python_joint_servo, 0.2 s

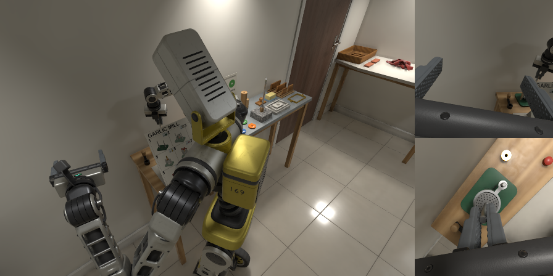R joints 105 48 -114 91 84 -82 -72, 510 -317 200, 12 -25 -96, -91 -42 0, 9. L joints 18 31 28 143 -104 76 -6, 396 219 439, 79 -62 -7, -62 -78 -8, 110. Torso joints 479. Base. Camera -168 489 898, 33 -70 -63, -91 -41 -3
right.servo_j([1.836, 0.836, -1.992, 1.594, 1.472, -1.429, -1.253])
right.gripper.move(0.009)
left.servo_j([0.319, 0.546, 0.480, 2.493, -1.806, 1.330, -0.099])
left.gripper.move(0.110)
torso.move(0.479)
base.move(0.000, 0.000, 0.000)

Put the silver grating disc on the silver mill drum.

right.servo_j([1.825, 0.839, -1.995, 1.598, 1.463, -1.419, -1.246])
right.gripper.move(0.000)
